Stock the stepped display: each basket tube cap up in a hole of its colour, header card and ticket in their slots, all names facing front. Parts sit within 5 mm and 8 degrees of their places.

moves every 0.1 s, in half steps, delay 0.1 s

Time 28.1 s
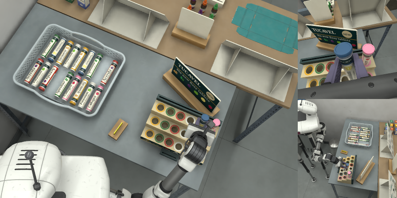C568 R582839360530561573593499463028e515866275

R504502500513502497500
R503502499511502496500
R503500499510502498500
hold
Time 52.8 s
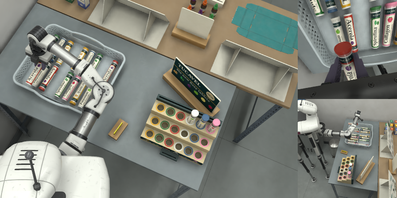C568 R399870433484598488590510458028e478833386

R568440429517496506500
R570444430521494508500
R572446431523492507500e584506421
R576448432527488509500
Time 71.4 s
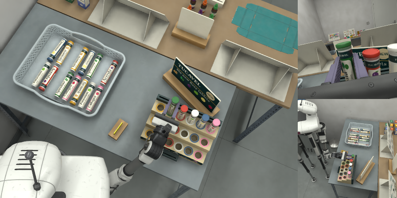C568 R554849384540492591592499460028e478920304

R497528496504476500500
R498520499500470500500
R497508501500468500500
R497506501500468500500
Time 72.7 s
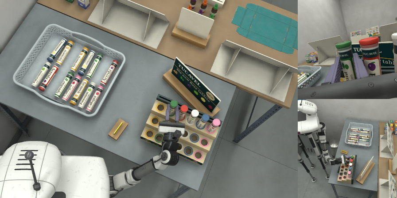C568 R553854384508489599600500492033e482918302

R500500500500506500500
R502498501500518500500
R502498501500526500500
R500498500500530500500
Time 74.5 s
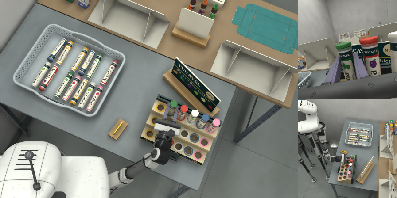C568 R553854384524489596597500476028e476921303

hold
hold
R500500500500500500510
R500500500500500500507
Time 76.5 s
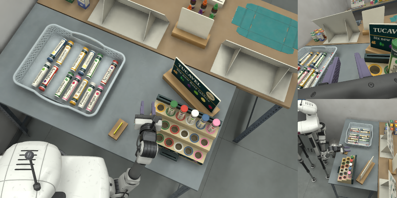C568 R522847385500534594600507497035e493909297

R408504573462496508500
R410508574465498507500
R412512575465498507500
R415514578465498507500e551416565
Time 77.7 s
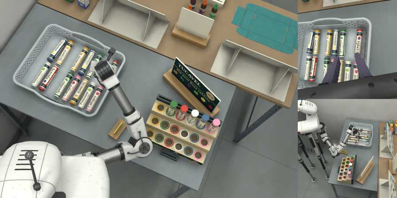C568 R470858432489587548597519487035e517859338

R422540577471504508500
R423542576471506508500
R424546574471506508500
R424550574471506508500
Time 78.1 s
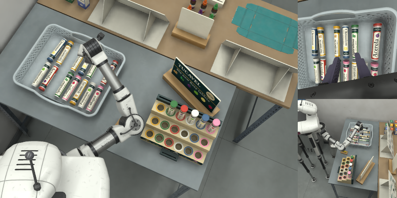C568 R454866448485595529595521479035e506853360

R424552574474506507500
R426554573474506507500
R427556571475506506500
R428558569477506506500
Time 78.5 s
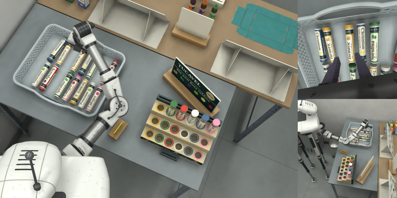C568 R439877463481598510593521470035e489850378

R431560568479508506500
R440556559482508505500
R453546546487506503500
R473528527493502501500
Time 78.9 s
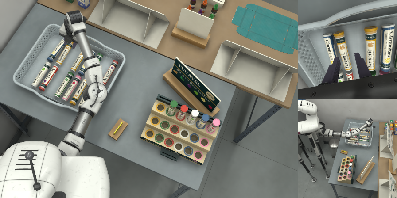C568 R426888475478597496591519463035e466847391

hold
hold
hold
hold
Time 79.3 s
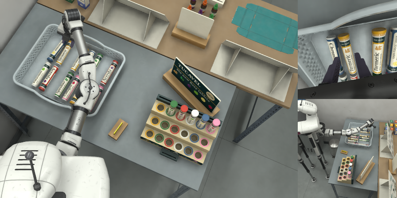C568 R424890478477597494591519462035e458846394

R496526503
R492550503500498500500
R490560502
R491552505
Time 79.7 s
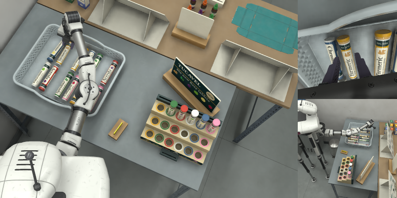C568 R423897478477597494591519463035e457848394

R494546504
R494540504
R495524502
R497510501502500501500
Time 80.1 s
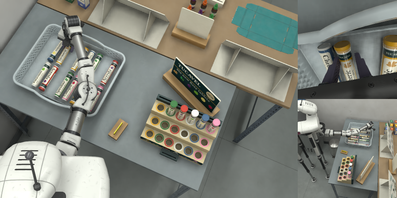C568 R421905479478597494591519463035e455853394

hold
hold
R498502499500500500465
hold
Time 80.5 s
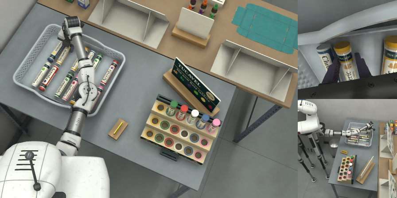C568 R421906479478597495591519463035e456853394

hold
hold
hold
hold
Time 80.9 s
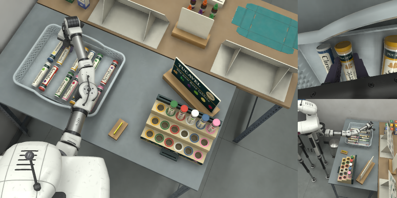C568 R421906479478597495591519463028e456853394

R500498500
R500468500
R501434498
R504406491502500501500
R509400478505500503500
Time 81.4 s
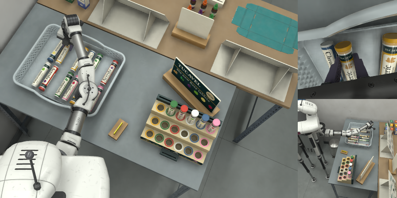C568 R421900479477597495591519463028e456851394

R515402461510500507500e579492474
R521404443513498509500e593506465
R525412430517498511500
R528420420520498510500
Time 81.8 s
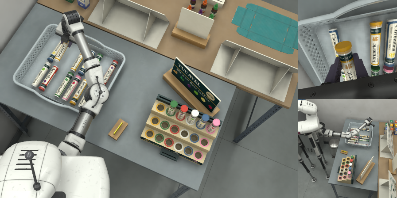C568 R424880471474597502590525465028e471848389

R532428416522498511500
R536432413522496511500
R537434411522496509500
R538436409522496509500
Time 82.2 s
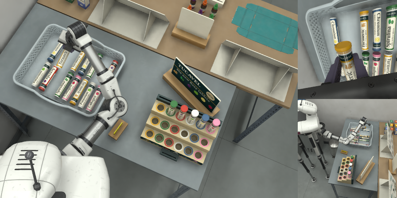C568 R430864455468593517589535471028e490851377

R540438410525496508500
R543438412526496506500e573498415
R545440413527496504500e568496411
R547438414527496504500
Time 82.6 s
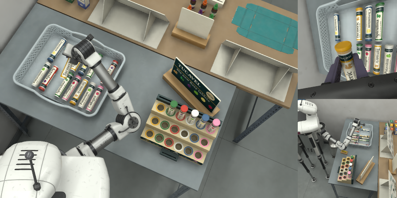C568 R438852437464587532588544480028e505854361

R550440416528496502500
R554440417527496500500
R559438420528496498500
R562440419529496496500
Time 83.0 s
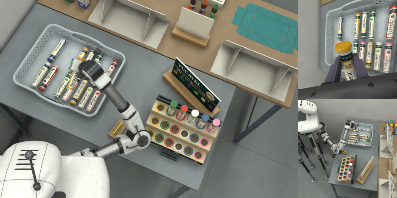C568 R448839419462579548588547491028e515856344

R568442424531498495500
R574444427529500494500
R581446431530500493500
R586448433530502488500e507530432
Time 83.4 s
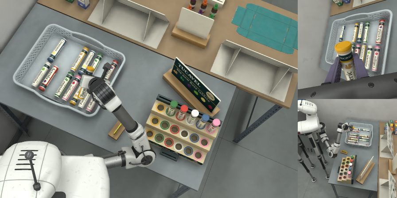C568 R461828403464569563590544502028e520859327

R594454439529506485500e503530430
R601462445528510485500e499532435
R611470452526514484500e495534433
R614480458522518482500
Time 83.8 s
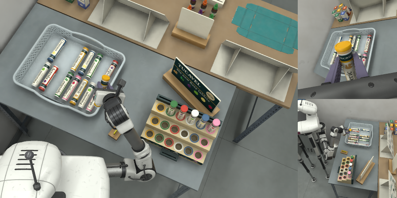C568 R479818390473557578594534507028e521865312

R619492462520522481500
R621502468517526479500
R622514473515532478500
R621524477511534478500
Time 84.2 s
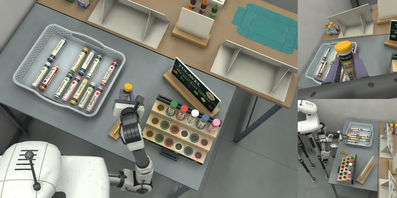C568 R503816382492547588598521497028e518873301

R617538479508536479500
R613548484505536480500
R600566487504536482500
R588578490503532486500
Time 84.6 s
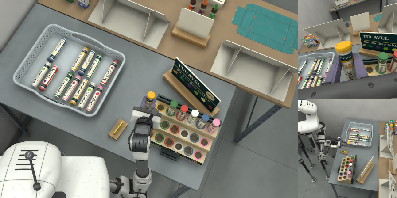C568 R527823377520541589596507474028e512884293

R566578492502526487500
R547566494500518491500
R526538497500510496500
R509514500
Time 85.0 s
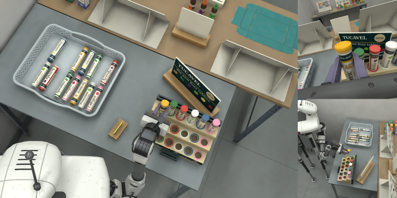C568 R542838375540538584590499457028e502899292

hold
hold
R491508531506500496500
R486516560512500495500
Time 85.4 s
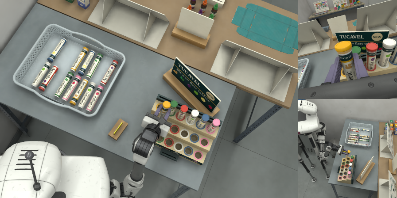C568 R543840375542537583590499456028e501900292

R491526573512500495500
R502530563506500496500
R508524546504500497500
R507514530
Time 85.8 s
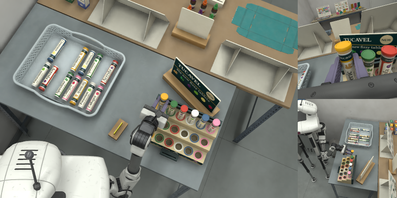C568 R542845387543531585590498456028e496906299

R506506519
R506504514
R505504509
R501502503502500501500
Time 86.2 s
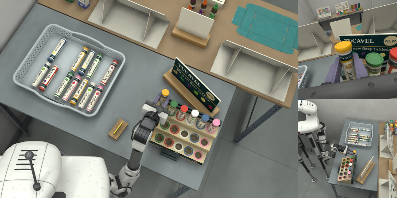C568 R544847392543530585590498456028e496907301

R497504492508500497500
R493506483514500494500
R492514480517500493500
R492520480517500493500
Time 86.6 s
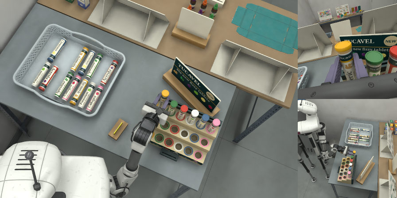C568 R543848391543525586590499455028e491911301

R495526488512500495500
R498528495
R501524498
R501516498
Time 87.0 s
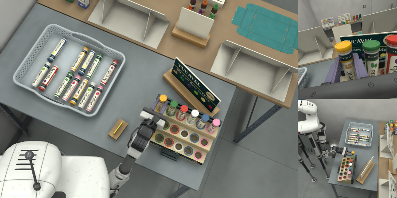C568 R542853389544516588589499455028e480919301

R500508500499500502500
hold
hold
R498502499500500500510
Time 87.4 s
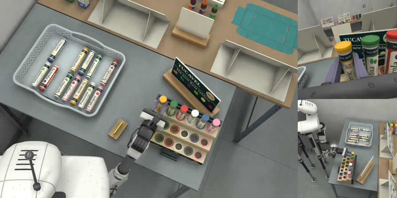C568 R542855389544516588589499455028e478920301

R498502499500500500507
hold
hold
hold
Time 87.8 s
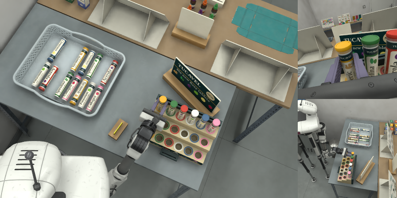C568 R542855388544516588589499455032e478920302

hold
hold
R496498489
R489496477
R480492459
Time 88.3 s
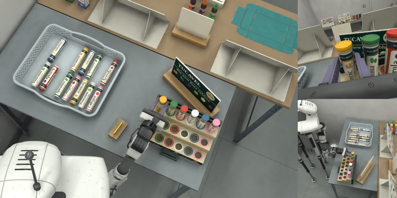C568 R542855388544516588589499455035e478920301

R475486447
R475472450
R481460462
R490468479
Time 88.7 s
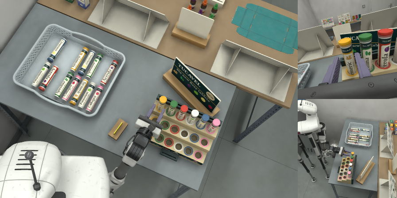C568 R537852379544516588589499455035e475921299

hold
hold
R500500500
hold
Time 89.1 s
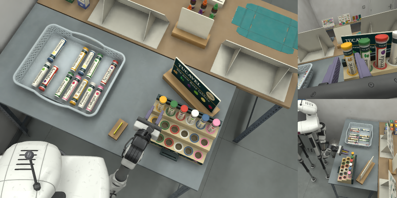C568 R536848376544516588589499455035e479919297

hold
hold
hold
R501500498
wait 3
B495500496
B484501485
B468503470
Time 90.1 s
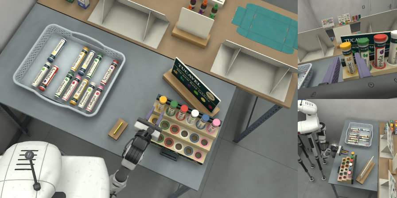C568 R537848374545516588589499455035e479919297

B453505457
R500496496 B444507449
B444507448
B451506454
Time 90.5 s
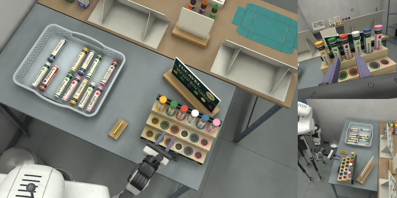C568 R549848341555516582583499444035e482919275

B464504466
B481502482
hold
hold
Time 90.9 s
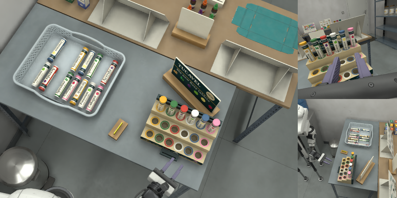C568 R555848318562516577578499437035e483919254

hold
hold
hold
hold
